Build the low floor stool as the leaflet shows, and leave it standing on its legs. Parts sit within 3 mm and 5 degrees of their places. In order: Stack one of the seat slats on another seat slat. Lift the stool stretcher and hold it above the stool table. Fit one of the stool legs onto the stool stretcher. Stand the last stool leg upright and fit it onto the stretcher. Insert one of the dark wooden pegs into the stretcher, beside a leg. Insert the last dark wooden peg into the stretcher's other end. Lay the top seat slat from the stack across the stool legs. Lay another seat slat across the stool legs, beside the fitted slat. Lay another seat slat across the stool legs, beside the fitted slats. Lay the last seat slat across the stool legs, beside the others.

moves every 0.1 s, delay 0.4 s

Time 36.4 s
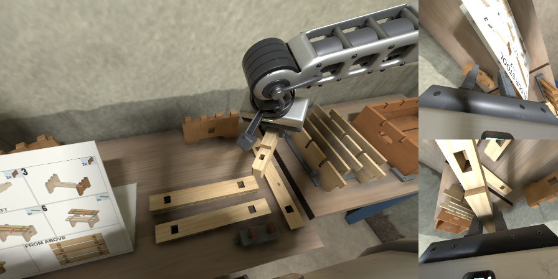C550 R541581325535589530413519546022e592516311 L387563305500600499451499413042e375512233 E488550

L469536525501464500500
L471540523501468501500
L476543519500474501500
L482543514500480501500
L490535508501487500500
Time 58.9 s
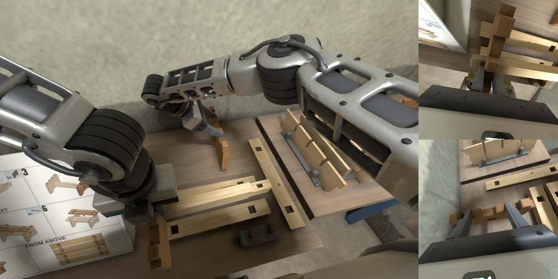C550 R508603352569571517523501403072e532537317 L475593281500600500597500523018e416496282 E488550

R500502499500500500516
hold
hold
hold
hold
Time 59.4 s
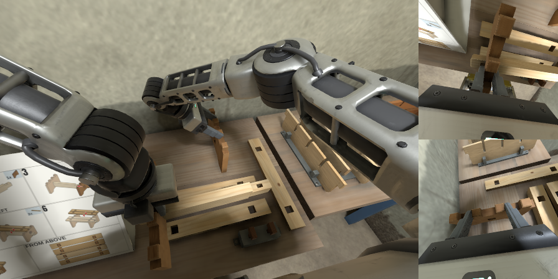C550 R508605352570570516523499403072e531538317 L475593281500600500597500523018e416496282 E488550

hold
R500493500
R500486500
R500483500498498501500
R500485500494495502500e505481503
R500490500486487506500e513477505
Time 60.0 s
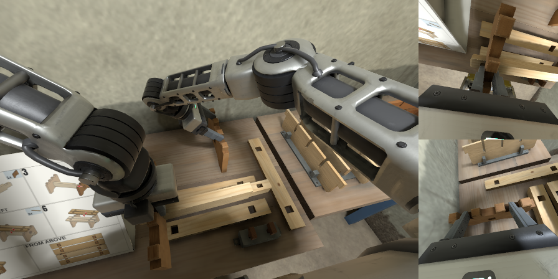C550 R508605352569570516523500403088e531538317 L475593281500600500597500523018e416496282 E488550

R500496500479478510500
R501500500475472513500
R501502500475469514500
R500501501477467514500
R500501500480466514500
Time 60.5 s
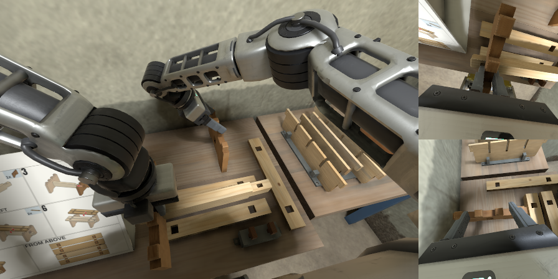C550 R508598352563576515537488408088e535530319 L475593281500600500597500523018e416496282 E488550

R500501500482465515500
R500501500485464516500
R500500500487463516500
R500500499490464516460
R500500500493470514460
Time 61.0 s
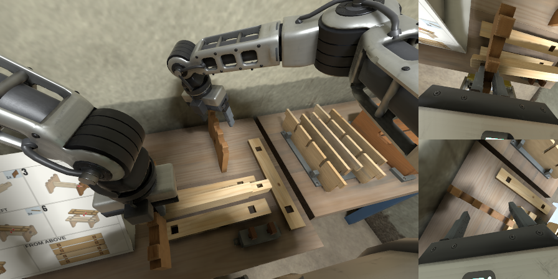C550 R508598352534594508585473455088e552527321 L475593281500600500597500523018e416496282 E488550

R500501500495477511471
R499500500498487506500
hold
hold
R501500500
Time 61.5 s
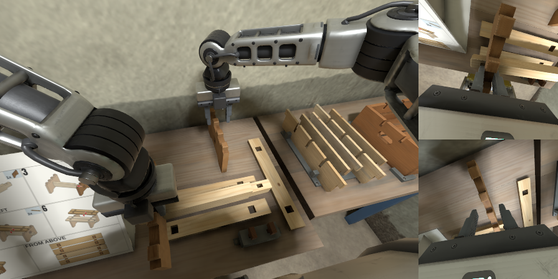C550 R508598352503600501599497516048e569529320 L475593281500600500597500523018e416496282 E488550

hold
hold
hold
R500509500
R499518500499500500500
R499525500
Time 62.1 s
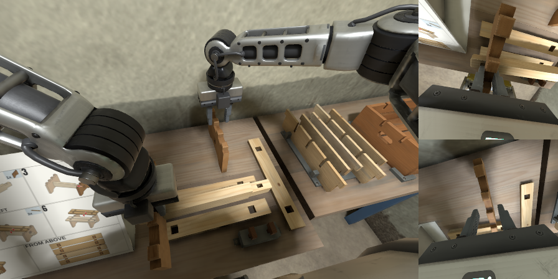C550 R508598352500600500597500523042e571530320 L475593281500600500597500523018e416496282 E488550

R500526501
R501524500
R500518500
R500510500
hold
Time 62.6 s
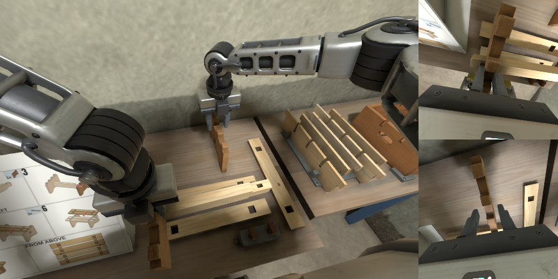C550 R508606352500600499597500523042e570533320 L475593281500600500597500523018e416496282 E488550

hold
R500500500500500500460
R500500500500500500460
R500500500500500500462
hold
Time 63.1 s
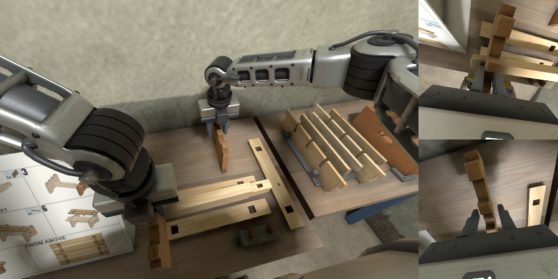C550 R508613352500600500597500523042e569537320 L475593281500600500597500523018e416496282 E488550

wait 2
R501495500
R504491501 L500499501
R514486506500499500500 L499497508
R526485511500497500500 L498496518500499499500
R537483516500497500500 L495498534499498499500
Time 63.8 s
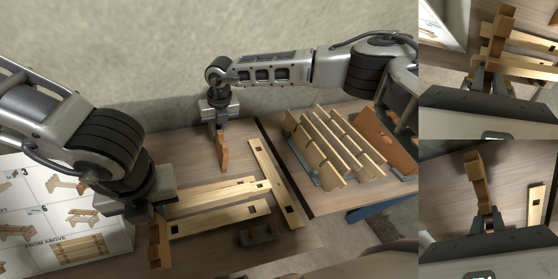C550 R508613352500600500597500523018e569537320 L475593281500600500597500523018e416496282 E488550

R541483517500496500500 L493501547499498499500e493510501
R539484517500496500500 L492503554499497499500
R534486514500497500500 L492503556499497499500
R522491509 L491504557499497499500
R510495505500499500500 L491504557500498499500
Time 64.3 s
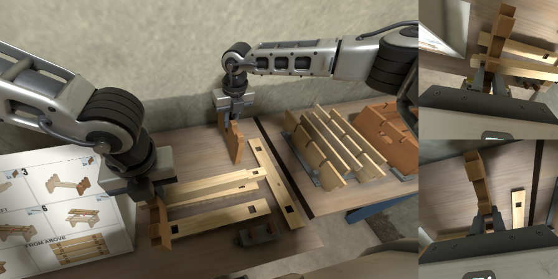C550 R520605357500600499596500527018e576534319 L473593292500600498597500524018e414497282 E488550

L492503555500498499500
L493503552499498499500
L494504540500498499500
L497505525501498499500
R500499499 L499503512
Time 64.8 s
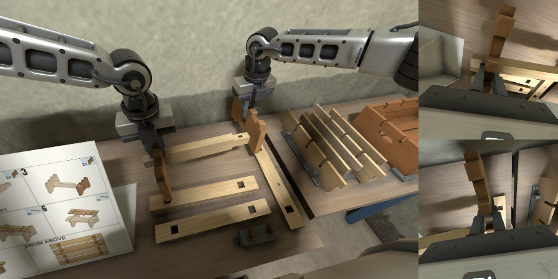C550 R533600363500600499595500531018e585531315 L468595321502600495596500529018e414507286 E488550

hold
hold
hold
hold
R495500499
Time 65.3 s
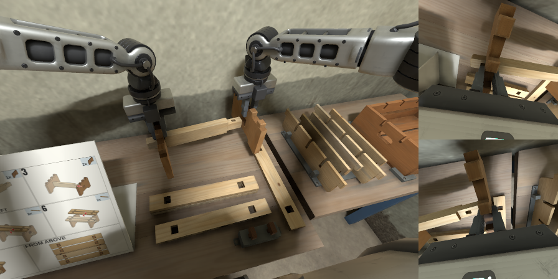C550 R533600363500600499595500531018e585531315 L466598337502600494595499531018e419515291 E488550

R490500499
R486500497500499499500 L500499500
R485499494 L500501500
R483499490500500500500 L500504500499500500500
R481499488 L500505500
R479499487 L500504499
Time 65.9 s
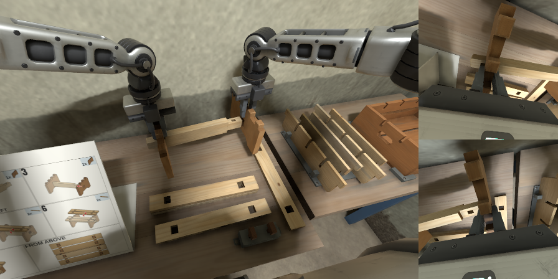C550 R530601362500600499595500531018e584531316 L466598337502600495595499531018e419515291 E488550

R480500487 L500502500
R487505491 L500506500
R494510496 L501510500
R499514499 L500514500
R500515500 L500514500
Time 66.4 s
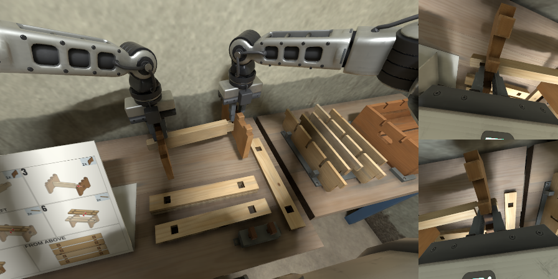C550 R521601357501600499595500532018e579531318 L466600337502600494595500531018e420516291 E488550

R500515500 L500515499
R500514500 L500514500
R500513500 L500514500
R500511500 L500511500
R500506499 L500506499
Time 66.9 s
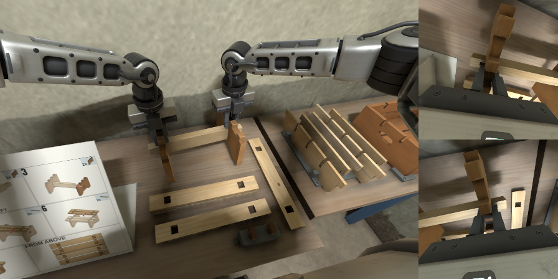C550 R518606355500600499595500531018e577534318 L466606337502600494595500531018e421519292 E488550

hold
R500501500
hold
hold
R500501500500500500524 L500500500500500500524
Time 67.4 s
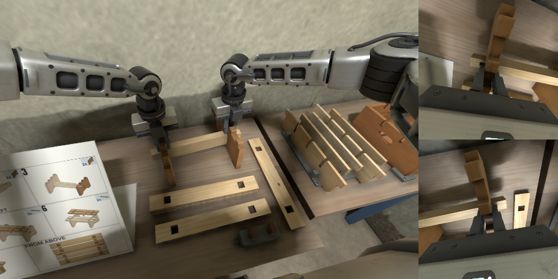C550 R518613355500600499595500532018e576537318 L466612337502600494595500531018e422523293 E488550

hold
hold
hold
hold
hold
R500494500 L500493501
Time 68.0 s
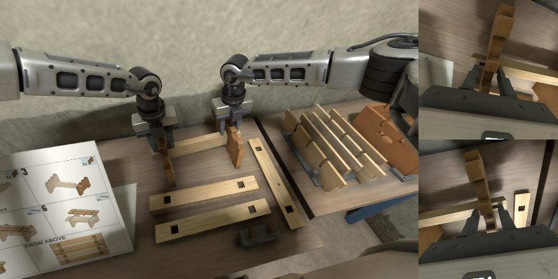C550 R518613355500600499595500532042e576537318 L466612337502600494595500531042e422523293 E488550

R500486500 L500484501e501487499
R500476500 L500475501e499484498
R500469500 L500472499500502500500e496483496
R499465500 L504475489500507500500
R500467500 L509481475501514500506
R501476499 L516488463501522499500
R501486500 L521494456501528499500
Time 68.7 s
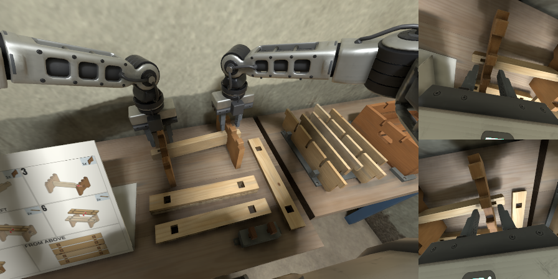C550 R518605355500600499595500532042e577535318 L466604337502600494595500531042e421519293 E488550

R500495500 L525500455501531499500
L529504456501532499500
L532507458501533499500
R500500500 L535509461501534499500
L539512466501534499500e532503511
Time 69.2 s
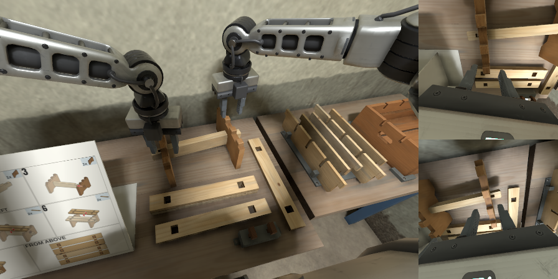C550 R518593355500600499595500532042e578528318 L474597320501600495600498495048e418511289 E488550

L542514470501534499500
L544515476501534500500
L546515482501533500500
L547516490501530499500
L545516496501526499500
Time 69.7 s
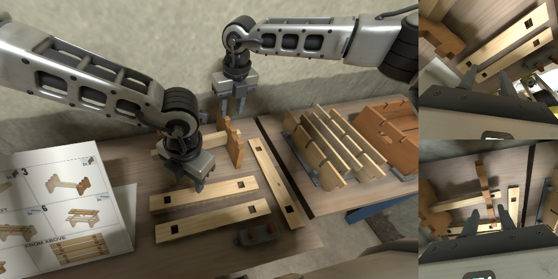C550 R518593355500600499595500532042e578528318 L492602300501600498578498438048e428510293 E488550

L534513500501519500500
L521509502501511500500e518515500
L509505503e507509500
Le501503500
hold
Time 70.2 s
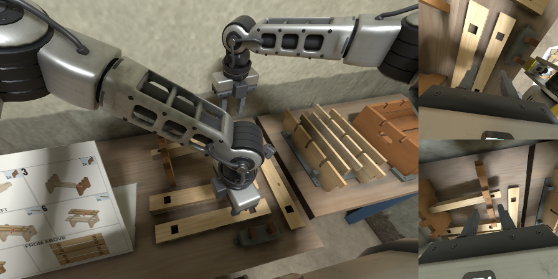C550 R518593355500600499595500532042e578528318 L516610293500600499534499406048e451519297 E488550

hold
B499500500
L500500500500501500500 B490500495
B476500488
B465501482
B464501481
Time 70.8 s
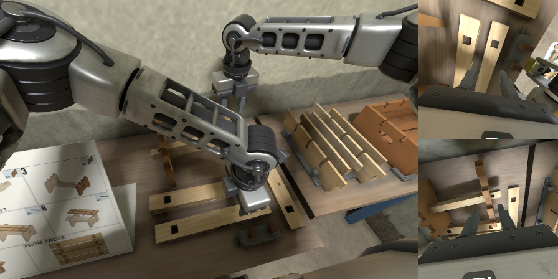C550 R518592355500600499595500532042e578528318 L520612294500600500529500404048e456523297 E488550

B474500487
hold
hold
hold
hold
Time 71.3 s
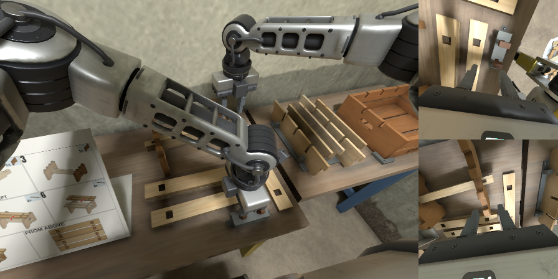C550 R518592355500600500595500532042e578528319 L520612294500600500528500404048e456523298 E488550

hold
hold
hold
L500504499
L500510498e498511501
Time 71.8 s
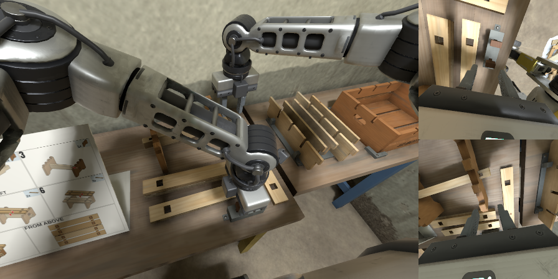C550 R518592355500600499595500532042e578528318 L520612294500600500528500404048e456523297 E488550

L500516498e496522502
L500519498e495526501
L500517499e497522500
L499512500e496516500
L500506501
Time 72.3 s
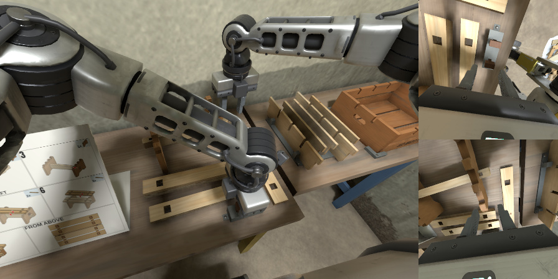C550 R518592355500600499595500532042e578528318 L520614294500600500528500404048e456525297 E488550

hold
hold
L500500499500500500460
L500500500500500500460
L500500500500500500463
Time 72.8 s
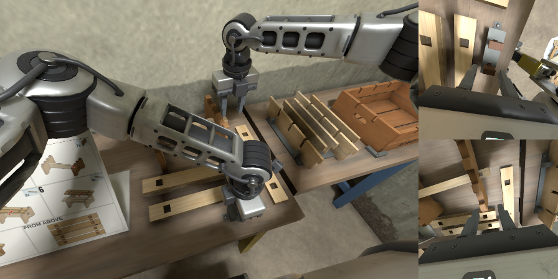C550 R518592355501600499595500532042e578528318 L520620293500600500528500404048e455534297 E488550

hold
hold
hold
L500492500
L500484500
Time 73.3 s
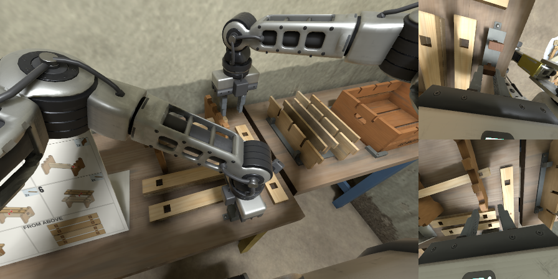C550 R518592355500600499595500532042e578528318 L520620293500600500528500404023e455534297 E488550

L499479500
L498478500
L488482500
L477488500500499500500
L462491502500498500500
L452491505500497500500
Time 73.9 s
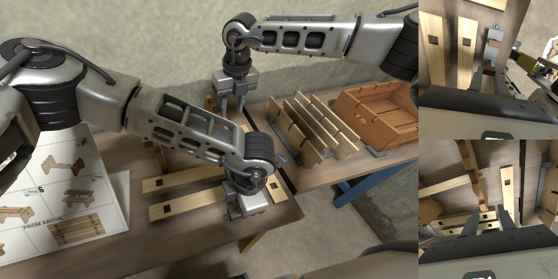C550 R518592355500600499595500532042e578528318 L519613293500600500528500404023e454531298 E488550

L448491508
R500500499500501500506 L449491511500498500500
R502500493500506500500 L450491516500498501500
R505501485500512500500 L450492520499498501500
R509506472500523500500 L452492523499498501500e460490482
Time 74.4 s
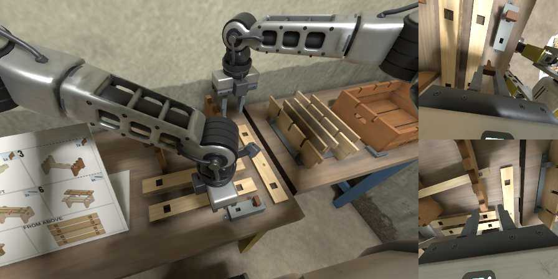C550 R518592355500600499595500532042e578528318 L502607294500600500531500405023e438524297 E488550

R512511460500533500500 L454492527500498500500
R514515453500538500500 L458492532
R514517451500539500500 L460493535500498501500
R515517451500540500500 L464493539
R515517451500541500500 L468494542
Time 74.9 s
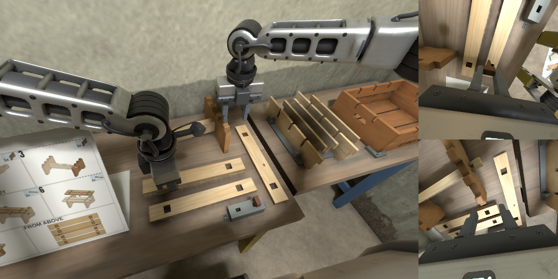C550 R520594346500600500600500507048e583528316 L476603304500600500534500406023e413520289 E488550

R515516451500541500500 L473495545
R514516452500540500500e515507488 L477496548
R514517453500539500500 L483499549
R513516456500536500500 L489502547
R509514467499527500500 L496505535
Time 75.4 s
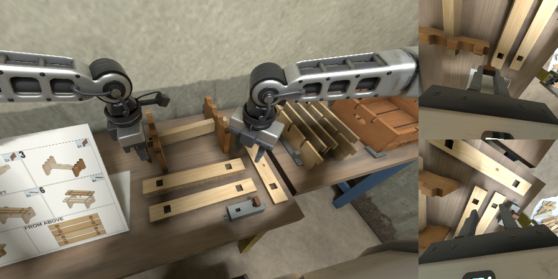C550 R528603321500600500579500439048e597532309 L456599324500600499536499407023e403519283 E488550

R506511481499517500500 L501507521
R502506491500508500500 L502506509
R501502497 L501502503
hold
L500500500
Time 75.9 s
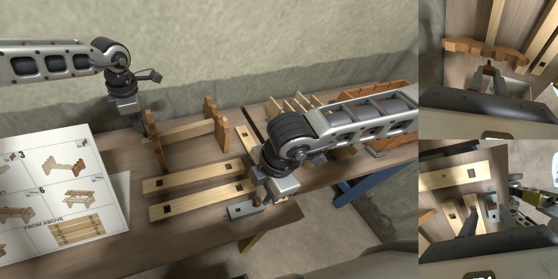C550 R534611299500600500531500405048e604537303 L449600346500600499536499407023e411524288 E488550

hold
hold
R500500501
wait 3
R499509500 L503503501500499499500
R499518499499499500500 L505507501500499498500
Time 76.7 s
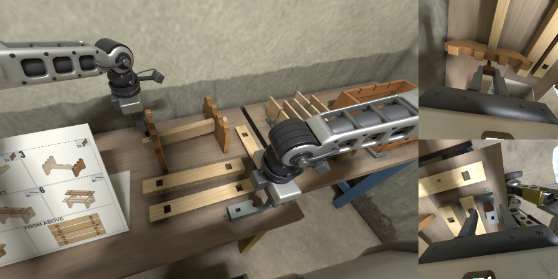C550 R535612298500600500527500404048e605539302 L450601348500600500536500407023e413526290 E488550

R499522499 L504512501
R499519500 L502516501
R500512500 L501520500
L500524500e506511504
L500524500
L500524500
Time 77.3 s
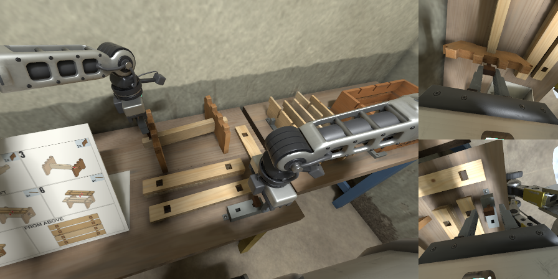C550 R534618298500600499528499404048e603542303 L451604348501600500537499407023e414528290 E488550

L500521499499500500500
R500500500500500500460 L500518499
R500500500500500500460
R500501501500500499463 L500512499
hold
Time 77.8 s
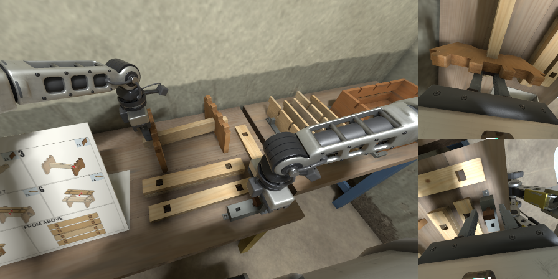C550 R534620298500600500528500404048e603543303 L451613349502600500537500407023e416532291 E488550

R500501501
hold
hold
L500505499
L500501499499500500513
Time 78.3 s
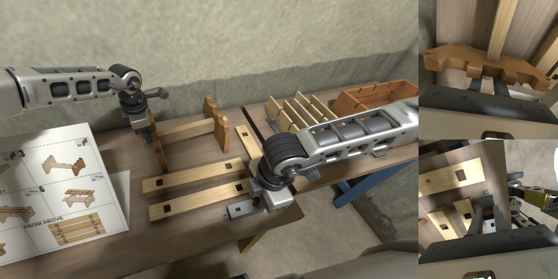C550 R534620298500600500528500404023e603543304 L451615349502600500537499407023e416534292 E488550

hold
L500500499
L500499500
L500498500
L500493501500500501500
L500487501
L500484500501500501500
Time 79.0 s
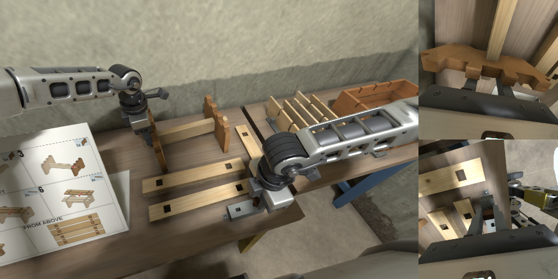C550 R534620298500600500528499404023e603543303 L451615348502600499537499407036e416533291 E488550

L499485500
L499490500
hold
hold
L501501500500501500478
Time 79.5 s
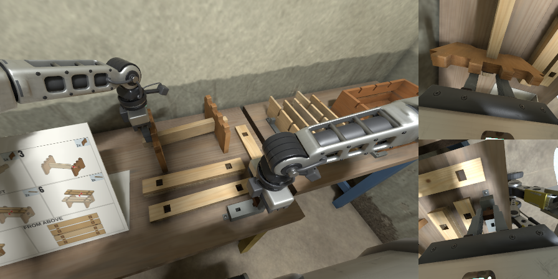C550 R534620298500600500528499404023e603543303 L451611349501600500537500407036e416531291 E488550

hold
hold
hold
hold
hold
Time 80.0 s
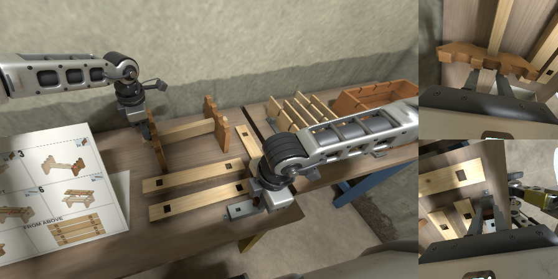C550 R534620298500600500528499404023e603543303 L451608349500600500536500407029e415529291 E488550

L500501500
L500505500
L500510500
L500512500
L500512500
L499510500
L499506500
L499501500
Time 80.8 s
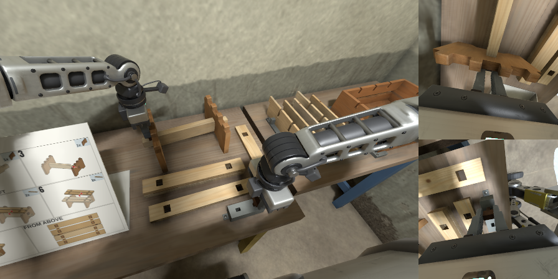C550 R534620298500600500528500404023e603543303 L451610349500600500536500407014e415530291 E488550

L500497500
hold
hold
hold
L499499501
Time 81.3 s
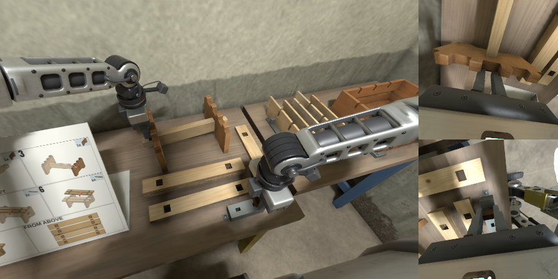C550 R534620298501600500528500404023e603543303 L451610349500600500536500407014e415530291 E488550

hold
L500496498
L501489495
R500497501 L507482487500502500540
R500489501 L517476476499505500540
R500481500e503488500 L529477471500506500540
